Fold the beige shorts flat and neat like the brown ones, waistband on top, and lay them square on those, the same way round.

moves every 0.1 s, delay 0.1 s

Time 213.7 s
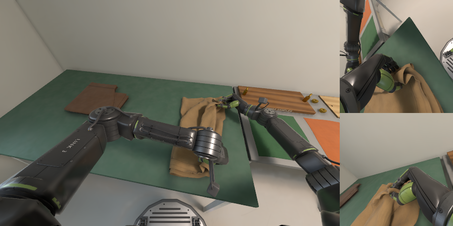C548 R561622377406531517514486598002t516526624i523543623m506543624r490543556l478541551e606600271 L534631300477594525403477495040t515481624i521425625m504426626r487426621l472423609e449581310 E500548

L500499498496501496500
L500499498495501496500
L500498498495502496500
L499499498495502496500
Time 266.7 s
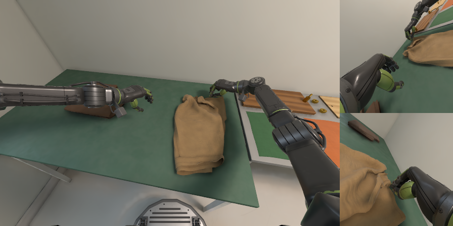C548 R557626395466591524426458553000t515545622i525551626m504550625r490542560l479541554e588585299 L470607354524594524434534433040t515480625i521425625m504426626r487426621l472423609e385538287 E500548

R491498501498500497500t499475501i500520501m499521501r500498504
R489498501498499496500i500517500m501517500l500500502
R487498500497499496500t500490500i499511499r500500502
R487499500496499495500i499504498m502504499l500500502
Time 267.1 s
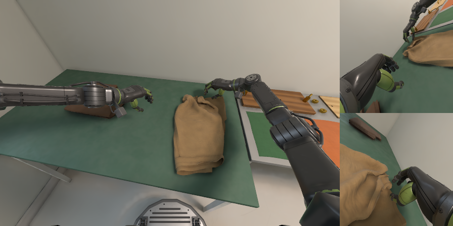C548 R553626396471593521424464554036t514521623i526572627m505572626r490540564l478541557e587584300 L470607354524594524434534433040t515480625i521425625m504426626r487426621l472423609e385538287 E500548

R488499501496499495500i498501499m501501499r500501501
R489499501497499495500l500499501
R490500500497499495500t500501500r500500501
R492501500497499495500t500501501m500499500
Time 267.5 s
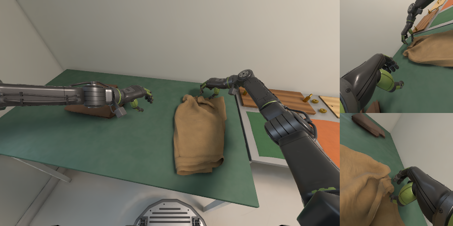C548 R548626396477596515420473554040t515519624i524574626m506574625r490540566l478540559e583581303 L470607354524594524434534433040t515480625i521425625m504426626r487426621l472423609e385538287 E500548

R493505500497498496500l501499501
R494508499497499496500
R496510498
R498509499500499499500
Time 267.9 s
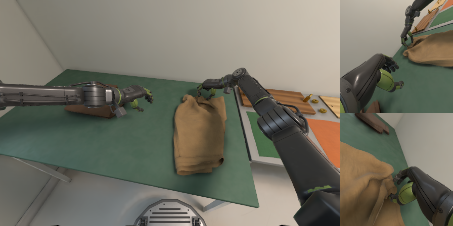C548 R546629396483598510418481554039t515520625i524574626m506573625r490540566l479539560e577579307 L470607354524594524434534433040t515480625i521425625m504426626r487426621l472423609e385538287 E500548

R499509498
R499507498500500500500
R500506498
R500504499
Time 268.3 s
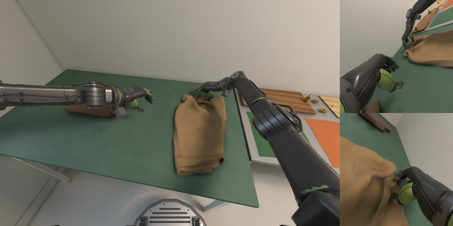C548 R545634396484598510418481553039t515520625i524574626m506573625r490540566l479539560e574579307 L470607354524594524434534433040t515480625i521425625m504426626r487426621l472423609e385538287 E500548

hold
R500499498
hold
hold
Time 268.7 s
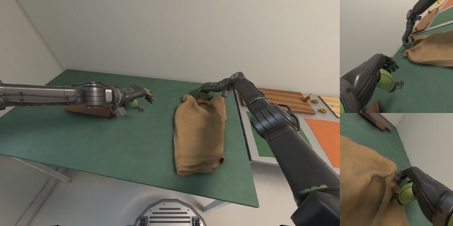C548 R545634396484598510418481553039t515520625i524574626m506573625r490540566l479539560e572579308 L470607354524594524434534433040t515480625i521425625m504426626r487426621l472423609e385538287 E500548

Rt500506500i500494500m500495500
hold
Rt500506500i500493500m500495500
Rt500506500i500493500m500495500
Rt500506500i500493500m500495500
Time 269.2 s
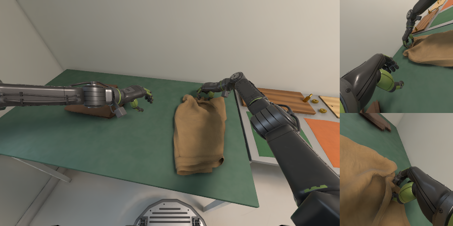C548 R545635396484598510418481553028t515525625i524568626m506569626r490540566l479539560e573579308 L470607354524594524434534433040t515480625i521425625m504426626r487426621l472423609e385538287 E500548

Rt500506500i500493500m500495500
Rt500506499i500492499m500495499
Rt500507499i499492499m500495499
Ri499493500m500495500
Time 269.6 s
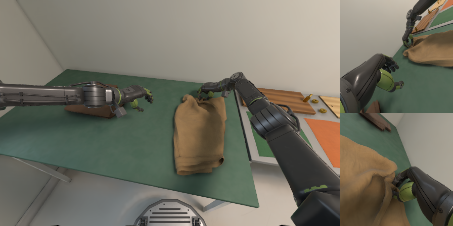C548 R545635396484598510418481553014t515531625i524560626m506562625r490540566l479539560e573579308 L470607354524594524434534433040t515480625i521425625m504426626r487426621l472423609e385538287 E500548

Rt501504500i500494500
Rt501504500i500493499m500496500
Rt501505500i500492498m500495500
Rt500506500m500495500
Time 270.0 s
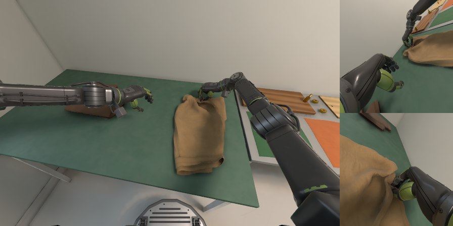C548 R545635396484598510418481553004t515536625i524553626m506557625r490540566l479539560e573579308 L470607354524594524434534433040t515480625i521425625m504426626r487426621l472423609e385538287 E500548

Rt500507500m500495500
Rt500503499i498498500m500494500
Rm500493499
Rt501511497i498496499m500496498
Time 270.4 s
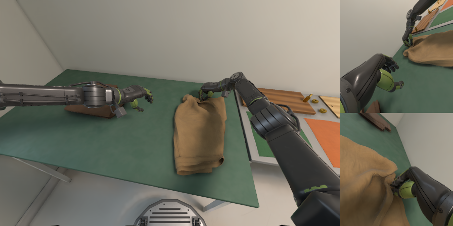C548 R545635396484598510418481554001t514536626i525551626m506553627r490540566l479539560e573579308 L470607354524594524434534433040t515480625i521425625m504426626r487426621l472423609e385538287 E500548

Rt503525492i497491496m499492494r500501498l500501498
Rt505535486i496486494m499487492r500500497l500500497
Rt505537482i495484492m499484490r500500497l501500497
Rr500500497l501500498
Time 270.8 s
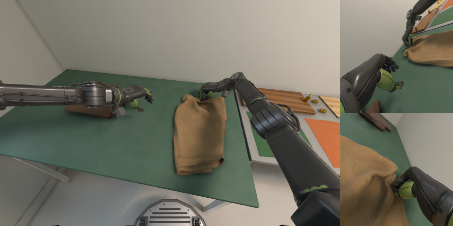C548 R545635396484598510418481553000t513538626i524550626m504552626r490540564l479539558e573579308 L470607354524594524434534433040t515480625i521425625m504426626r487426621l472423609e385538287 E500548

Rt506536483i494485493r500500497l501501498
Rr500500497l500500498
Rr500500497l500500498
Rr500500497l500500498
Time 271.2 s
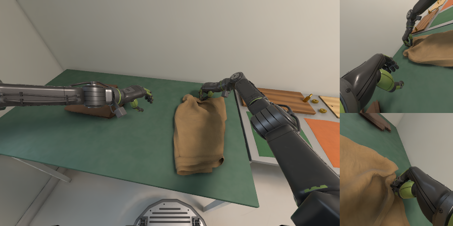C548 R545635396484598510418481553000t513539625i524549625m505552626r490540561l479540555e573579308 L470607354524594524434534433040t515480625i521425625m504426626r487426621l472423609e385538287 E500548

Rl500501498
Rr500501498l500501498
hold
Rl500501499
Rr499501499
hold
Rr499501499
Rr500502499
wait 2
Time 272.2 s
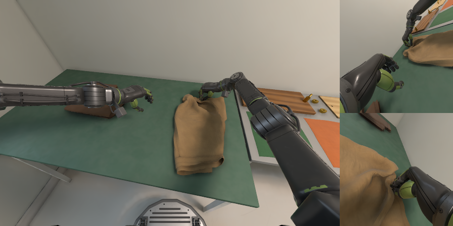C548 R545635396484598510418481553000t513539625i524549625m505552626r490543556l478542551e573579308 L470607354524594524434534433040t515480625i521425625m504426626r487426621l472423609e385538287 E500548

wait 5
R500497498
R501495498501501500500
R503492498501501501500
R504491497501501501500
R504490497502501502500
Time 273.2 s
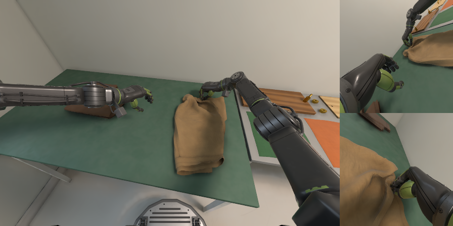C548 R546633396483598511418480554000t513539625i525549625m505552626r490543556l478542551e575580307 L470607354524594524434534433040t515480625i521425625m504426626r487426621l472423609e385538287 E500548

R506491496
R506492497502501502500
R507493497502502502500
R508494497501502502500
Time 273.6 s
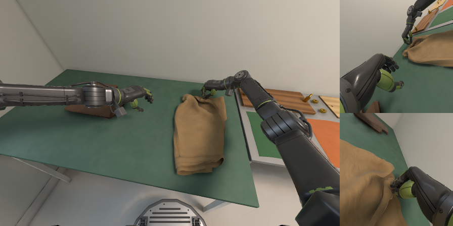C548 R548629396481597514420477555000t513539625i525549625m505552626r490543556l478542551e581581304 L470607354524594524434534433040t515480625i521425625m504426626r487426621l472423609e385538287 E500548

R509494497501502503500
R510495496502502503500
R511497496502502502500
R511497497501502502500
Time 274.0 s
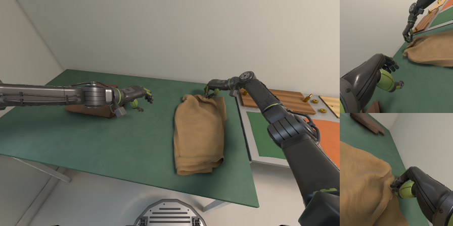C548 R552627395478596516422472557000t513539625i525549625m505552626r490543556l478542551e586583301 L470607354524594524434534433040t515480625i521425625m504426626r487426621l472423609e385538287 E500548

R510497498501502502500
R508498497501502501500
R506499497
hold
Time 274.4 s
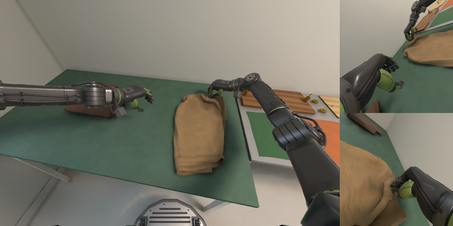C548 R556627394476595519425470559000t513539625i525549625m505552626r490543556l478542551e589584299 L470607354524594524434534433040t515480625i521425625m504426626r487426621l472423609e385538287 E500548

R501498499
R500498499501500500500
hold
hold
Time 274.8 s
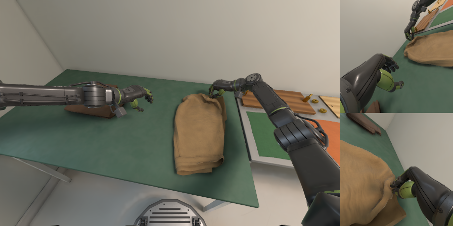C548 R557627394476595519425469559000t513539625i525549625m505552626r490543556l478542551e589584299 L470607354524594524434534433040t515480625i521425625m504426626r487426621l472423609e385538287 E500548

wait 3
R502499500500501501500
R505499500
R508499500501502501500
R510499501501504501500e505498498
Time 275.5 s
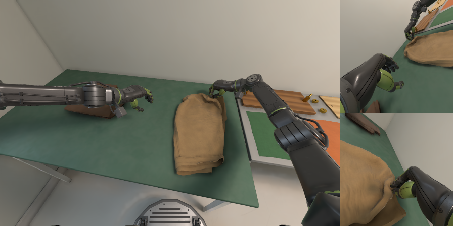C548 R558627395475595520426469559000t513539625i525549625m505552626r490543556l478542551e589584299 L470607354524594524434534433040t515480625i521425625m504426626r487426621l472423609e385538287 E500548

R512500501501504501500
R513500501502504502500
R513501500502504502500
R513501500501504501500
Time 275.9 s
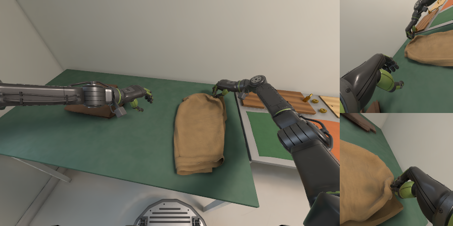C548 R563627396474594523430466563000t513539625i525549625m505552626r490543556l478542551e592584297 L470607354524594524434534433040t515480625i521425625m504426626r487426621l472423609e385537287 E500548

R513501500501504501500
R512502500502504502500
R511503500502504502500
R510503500501504501500
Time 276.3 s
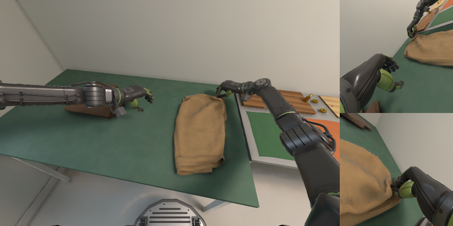C548 R569628396474593526435463566000t513539625i525549625m505552626r490543556l478542551e593586296 L470607354524594524434534433040t515480625i521425625m504426626r487426621l472423609e385537287 E500548

R508503500501503500500
R505502499501502500500
hold
R500499499
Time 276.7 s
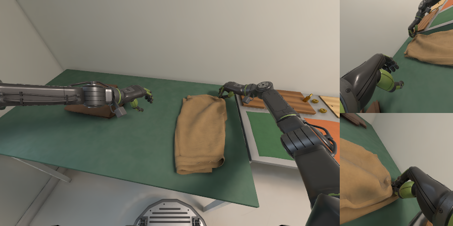C548 R572630397474592529438461568000t513539625i525549625m505553626r490543556l478542551e594587295 L470607354524594524434534433040t515480625i521425625m504426626r487426621l472423609e385537287 E500548

hold
hold
hold
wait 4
L505499496500502500500t500509500i500492501m500491500r500491500l500491500
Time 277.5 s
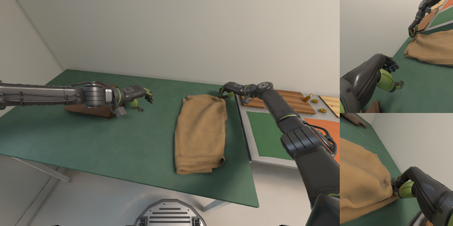C548 R572630397474592529438461568000t513539625i525549625m505553626r490543556l478542551e594587295 L470607354524594524434534433040t515480625i521425625m504426626r487426621l472423609e385537287 E500548

L512499492500503501500
L519499487500505501500i500494500
L524499484500507501500
L528499481499508501500
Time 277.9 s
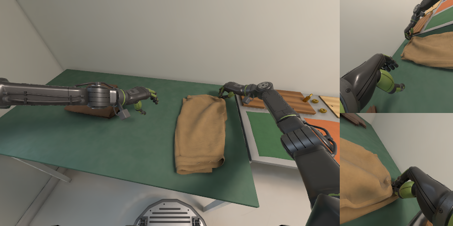C548 R572630397474592529438461568000t513539625i525549625m505553626r490543556l478542551e594587295 L476607350525594523430533437056t515489625i521418626m504417626r487417621l472415610e387537289 E500548

L530499479499509501500
L531498479499510501500
L531498479499510501500
L532499479500509501500
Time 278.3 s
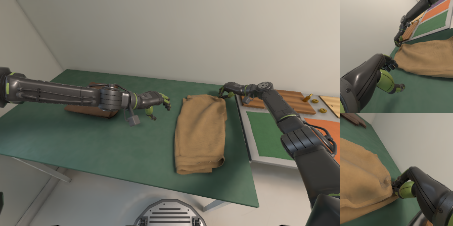C548 R572630397474592529438461568000t513539625i525549625m505553626r490543556l478542551e594587295 L489607341526595517421531448057t515489625i521417625m504417626r487417621l472414610e393535294 E500548

L531500479499509501500
R499498500 L531499480499509501500
L531498480500509501500
R499498499 L530499479499509502500
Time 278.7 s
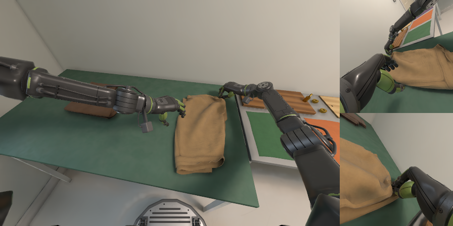C548 R572630397474592529438461568000t513539625i525549625m505553626r490543556l478542551e593587295 L503607332526596513414529459057t515489625i521417625m504417626r487417621l472414610e402533300 E500548

L530500479499509502500
L531500479500510501500e534491511
L533501478499510502500e536490510
L533503479499509503500e537493509
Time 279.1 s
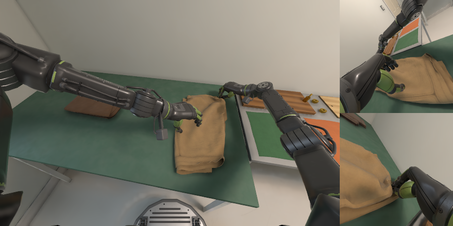C548 R572630397474592529438461568000t513539625i525549625m505553626r490543556l478542551e593587295 L517607323525597508408526472057t515489625i521417625m504417626r487417621l472414610e415530305 E500548

L533505478500509502500e538496508
L532506478500509502500
L530508479500509502500
L529510481500509502500
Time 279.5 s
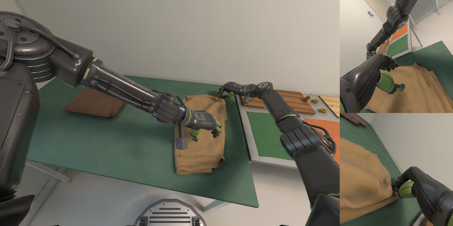C548 R572631397474592529438461568000t513539625i525549625m505553626r490543556l478542551e593587295 L532610314521598504404522485057t515489625i521417625m504417626r487417621l472414610e432527308 E500548

L526512483499509502500
L521515487500507502500
L516518490500506502500
L511517493500504501500
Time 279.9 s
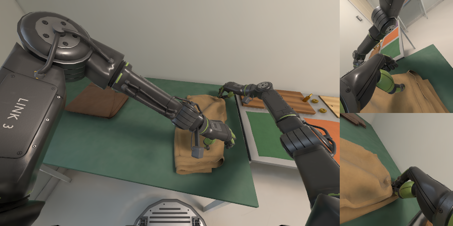C548 R572631397474592529438461568000t513539625i525549625m505553626r490543556l478542551e593587295 L543617307518598501402518497057t515489625i521417625m504417626r487417621l472414610e448527309 E500548

L507514496500503501500e509515504
L502508497e504511503
Le501504501
hold
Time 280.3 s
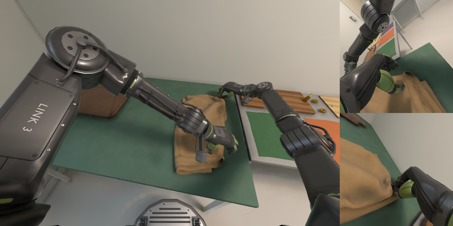C548 R572631397474592529438461568000t513539625i525549625m505553626r490543556l478542551e593587295 L545622306517599500401517500057t515489625i521417625m504417626r487417621l472414610e453532310 E500548

hold
hold
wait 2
L498499499
hold
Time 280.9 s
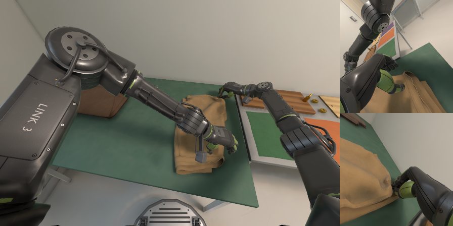C548 R572631397474592529438461568000t513539625i525549625m505553626r490543556l478542551e593587295 L545622306517599500401517500057t515489625i521417625m504417626r487417621l472414610e453532310 E500548

hold
L499499499
hold
L499500499
L499502499500500501500
L500505499500500503500
L501508498500500505500
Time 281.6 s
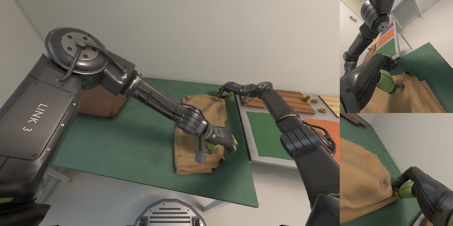C548 R572631397474592529438461568000t513539625i525549625m505553626r490543556l478542551e593587295 L545623306516599500401516500057t515489625i521417625m504417626r487417621l472414610e453532310 E500548

L501510497500500506500
L501511498500499506500
L500511499501499505500
L499511500501500504500
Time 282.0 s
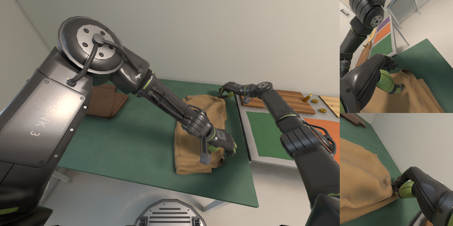C548 R572631397474592529438461568000t513539625i525549625m505553626r490543556l478542551e593587295 L545627305508600499400508500057t515489625i521417625m504417626r487417621l472414610e463528306 E500548

L499511499
L499511499500500502500
L498509499
L499506499500500501500
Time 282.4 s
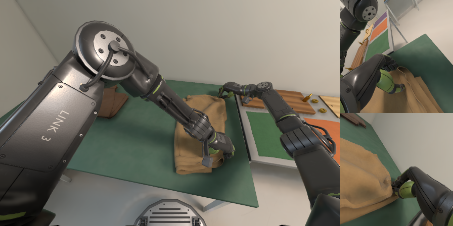C548 R572631397474592529438461568000t513539625i525549625m505553626r490543556l478542551e593587295 L545633305503600500400503500057t515489625i521417625m504417626r487417621l472414610e468529305 E500548

L499503499
hold
hold
Lt500494500i500505500m500505500r500505500l500504500
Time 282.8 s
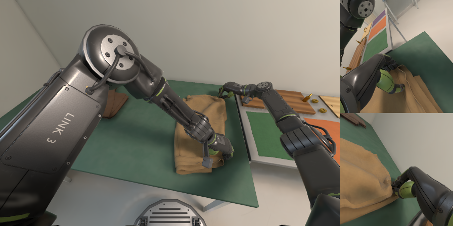C548 R572631397474592529438461568000t513539625i525549625m505553626r490543556l478542551e593587295 L545635305502600500400502500057t515489625i521417625m504417626r487417621l472414610e469530305 E500548

hold
Lt500494500i500505500m500506500r500505500l500503500
Lt500496500i500505500m500506500r500505500l500503500
Lt500496500i500505500m500506500r500505500l500503500
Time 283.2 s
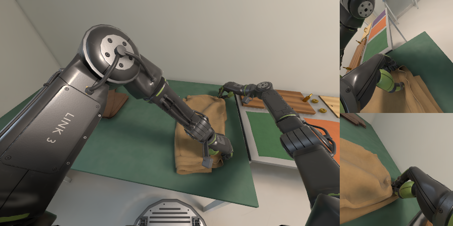C548 R572631397474592529438461568000t513539625i525549625m505553626r490543556l478542551e593587295 L545635305502600500400502500046t516483625i521423625m504423626r487422621l472419610e469530305 E500548

Lt499496500i500505500m500506500r500505500l500503500
Lt499495500i500505500m500506500r500505500l500503500
Lt500495500i500505500m500506500r500505500l500503500
Lt500494500i500505500m500506500r500505500l500503500
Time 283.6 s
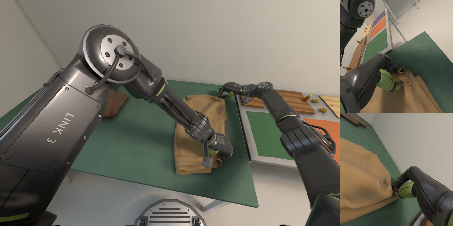C548 R572631397474592529438461568000t513539625i525549625m505553626r490543556l478542551e593587295 L545635305502600500400502500034t515478625i521429625m504431626r487429621l472423610e469530305 E500548

Lt500494499i500505500m500506499r500505500l500504500
Lt500494499i500505500m500506499r500505500
Lt500495500i500505500m500506500r500505500l500504500
Li500505500m500505500r500505500l500504500
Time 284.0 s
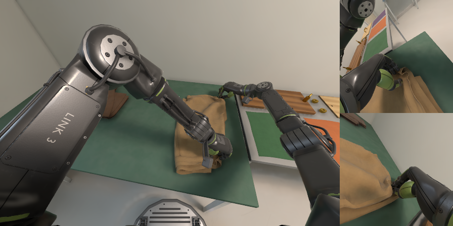C548 R572631397474592529438461568000t513539625i525549625m505553626r490543556l478542551e593587295 L545635305502600500400502500020t515471624i521435626m504439625r487435621l472427610e469530305 E500548

Lt500497500i500506500m500505500r500505500l500505500
Lt500495500i500506500m500506500r500505500l500505500
Lt500495500i500506500m500505500r500505500l500506500
Lt500495500i500506500m500506500r500505500l500506500
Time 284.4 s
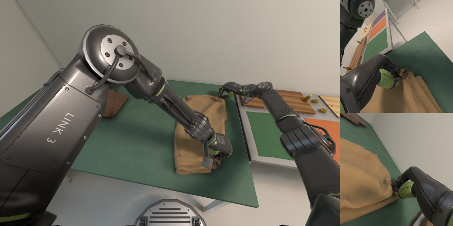C548 R572631397474592529438461568000t513539625i525549625m505553626r490543556l478542551e593587295 L545635305502600500400502500008t515466625i521442626m504445626r487442622l472433610e469530305 E500548

Lt500495500i500507500m500506500r500505500l500506500
Lt500495500i500507499m500506500r500505500l501506500
Lt500494500i500508498r500505500l501506500
Lt500494500r500505500l500506499
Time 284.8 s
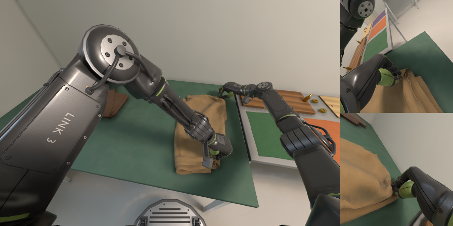C548 R572631397474592529438461568000t513539625i525549625m505553626r490543556l478542551e593587295 L545635305502600500400502500000t515461625i521449626m504452626r487448622l472441610e469530305 E500548

Lt500493499r500504500l500506499
Li499502499m500501499l500507500
Lt501485494i499508497m501504497
Lt503474488i498513494m501507495
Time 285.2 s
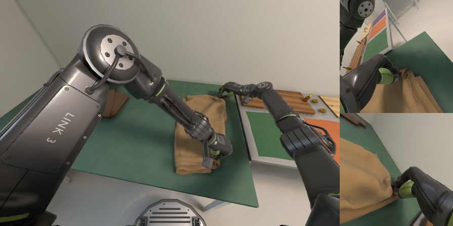C548 R572631397474592529438461568000t513539625i525549625m505553626r490543556l478542551e593587295 L545635305502600500400502500000t514459625i521451625m504452626r487453622l472449609e469530305 E500548

Lt505467483i498517492m501510495
hold
hold
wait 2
Lm500510494
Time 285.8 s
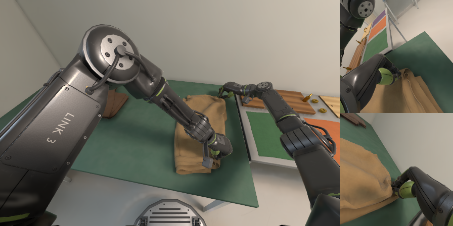C548 R572631397474592529438461568000t513539625i525549625m505553626r490543556l478542551e593587295 L545635305502600500400502500000t514455624i521450626m505452626r487453622l472451609e469530305 E500548

hold
Li498519491
hold
hold
hold
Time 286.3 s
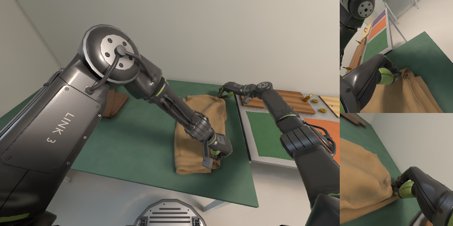C548 R572631397474592529438461568000t513539625i525549625m505553626r490543556l478542551e593587295 L545635305502600500400502500000t516456624i523450626m508452626r487453622l472451609e469530305 E500548

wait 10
L498498498
R499499498 L496496497500499499500
L495493495500499498500e478511511
R499499498 L493492495501499498500e474514512
R499499497 L492494494500498497500
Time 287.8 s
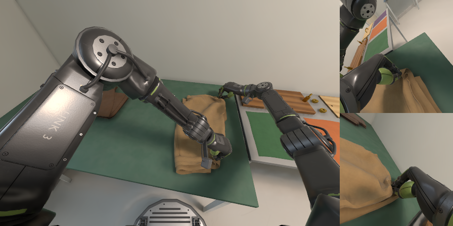C548 R571631397474592529438461568000t513539625i525549625m505553626r490543556l478542551e593587295 L544633305504600500400504499000t516456624i523450625m508452626r487453622l472451609e464533308 E500548

L492495493500498497500
R499499497 L492497494500498498500e478519508
R499500497 L492499494500498499500e481518506
R499500497 L491500493
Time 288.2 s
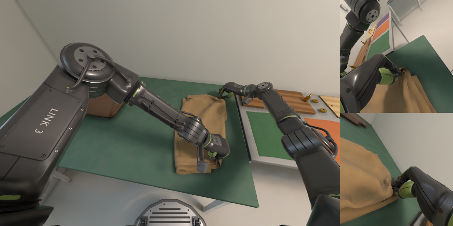C548 R572631396474592529438461568000t513539625i525549625m505553626r490543556l478542551e594588294 L541631302507600500400507496000t516456624i523450625m508452626r487453622l472451609e452541312 E500548

R499500497 L490500492500499499500
R499499497 L490499492500498498500
R498499497 L489499492
R498499497 L490499493500499499500
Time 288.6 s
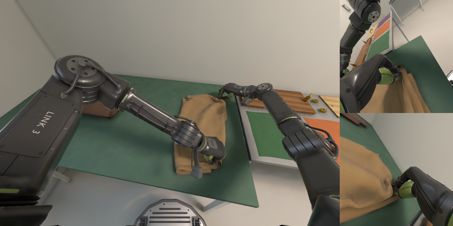C548 R571631396474592529438461568000t513539625i525549625m505553626r490543556l478542551e594588293 L538631300509600501401509493000t516456624i523450625m508452626r487453622l472451609e444547314 E500548

L491499494501499499500
R499499498 L493499494
R499499498 L495499495500499500500
L497499498
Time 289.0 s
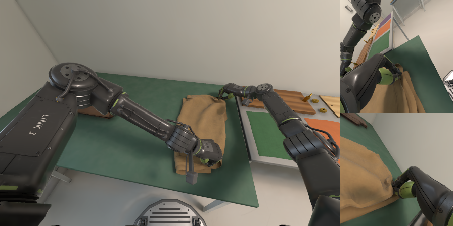C548 R571632395474592529438461568000t513539625i525549625m505553626r490543556l478542551e595589292 L534631297510599501401510492000t516456624i523450625m508452626r487453622l472451609e439551314 E500548

hold
hold
hold
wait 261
L499493499t503471485i496518492
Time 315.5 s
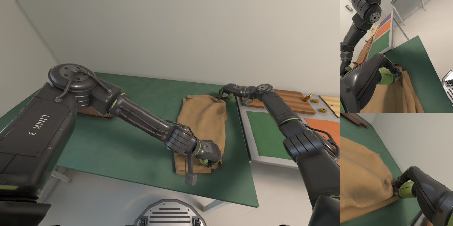C548 R571632395474592529438461568000t513539625i525549625m505553626r490543556l478542551e595589292 L534631297510599501401510491000t516456624i523450625m508452626r487453622l472451609e439551314 E500548

L499487498t502482491i498509496m497503497r500494501l499495501
L499482498t500503498i499495499m497490499r500487501l498488501
L499480499t500518501i499484501m498480501r499480500l499481501
L498483502500500498500t500520501i499484500m499482500r501486500l501481499
